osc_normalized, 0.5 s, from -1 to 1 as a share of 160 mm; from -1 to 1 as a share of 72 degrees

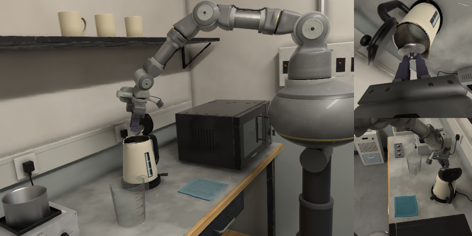R 684 243 275, 42 -6 -91, -70 62 -36, 20. Camera -201 1147 557, 57 -79 -20, -82 -57 -8

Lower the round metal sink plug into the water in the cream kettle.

[0.027, -0.017, -0.041, -0.023, 0.006, -0.002, 1.00]
